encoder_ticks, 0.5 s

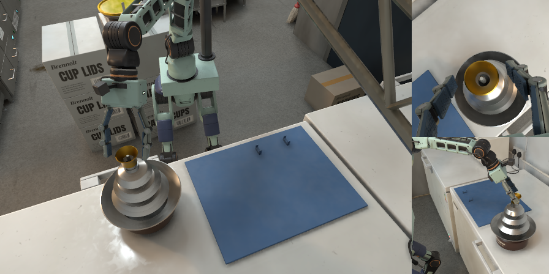R joints -13 25 -45 77 28 52 -18, 666 -192 312, 54 -15 -83, -27 -96 0, 88. Torso joints 312. Base. Camera 1136 -50 870, -65 9 -75, 16 99 -2
1896,2332,1540,2923,2362,2641,1842,88,312,0,0,2048

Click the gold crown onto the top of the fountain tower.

1867,2302,1514,2924,2329,2696,1861,88,312,0,0,2048
